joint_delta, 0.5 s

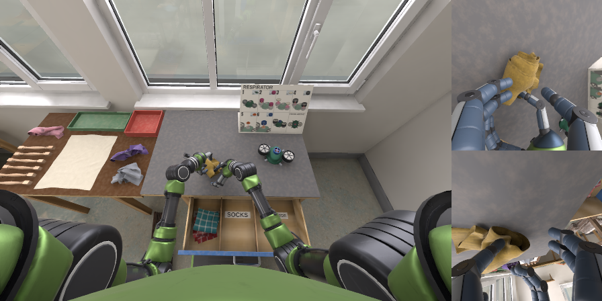R joints -23 -6 101 16 -50 -142, 451 58 791, -8 65 -76, -99 4 14, 70, tips 0 -44 146, 12 43 147, -12 43 147. L joints -6 -13 115 39 -46 138, 504 98 839, 36 -26 -90, 74 -52 44, 46, tips 0 32 145, 12 -31 146, -12 -31 146. Torso joints 609. Base. Head 0 57. Camera 101 0 1601, 54 0 -84, 0 -100 0

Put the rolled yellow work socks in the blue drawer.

R500502497501498500499t500500500i500500500m500500500 L571467484707485284501t500500500i500500500m500500500 B500500500
